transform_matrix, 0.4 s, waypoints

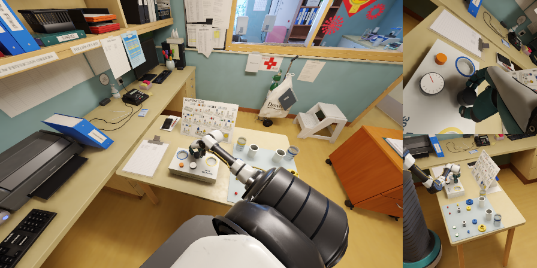R 449 -390 853, 0 -1 -100, 94 34 0, 46, tips 15 16 125, 24 77 125, 6 78 125, -10 40 66, -21 39 60. Base. Head -43 45. Camera 50 -61 1561, 52 -48 -71, -68 -73 0
matrix: -0.342 0.940 -0.001 0.449 0.940 0.342 -0.006 -0.390 -0.005 -0.003 -1.000 0.853; gripper: 0.046; thumb: 0.015 0.016 0.125; index: 0.024 0.077 0.125; middle: 0.006 0.078 0.125; ring: -0.010 0.040 0.066; little: -0.021 0.039 0.060
base: 0.000 0.000 0.000
head: -0.747 0.786

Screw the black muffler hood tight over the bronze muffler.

matrix: -0.899 0.438 -0.001 0.450 0.438 0.899 -0.001 -0.390 0.001 -0.002 -1.000 0.854; thumb: 0.015 0.017 0.125; index: 0.024 0.079 0.125; middle: 0.006 0.077 0.125; little: -0.021 0.039 0.059
